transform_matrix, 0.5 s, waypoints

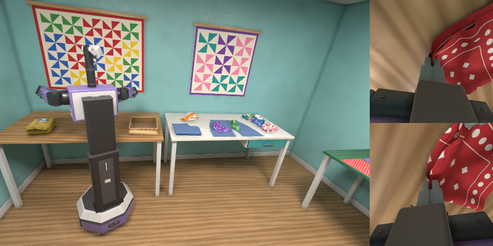R 356 -97 49, 7 11 -99, 97 24 10, 5. L 407 17 49, -6 -8 -99, 42 -91 4, 4. Base. Camera -1484 265 881, 72 -57 -39, -59 -80 9
right matrix: -0.251 0.965 0.073 0.356 0.964 0.242 0.114 -0.097 0.092 0.099 -0.991 0.049; gripper: 0.005
left matrix: 0.905 0.421 -0.064 0.407 0.416 -0.906 -0.079 0.017 -0.091 0.044 -0.995 0.049; gripper: 0.004
base: 0.000 0.000 0.000

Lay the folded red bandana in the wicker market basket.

right matrix: 0.109 0.994 0.031 0.391 0.965 -0.113 0.236 -0.126 0.238 0.004 -0.971 0.166; gripper: 0.006
left matrix: 0.663 0.732 -0.159 0.442 0.709 -0.682 -0.179 -0.008 -0.239 0.006 -0.971 0.166; gripper: 0.006
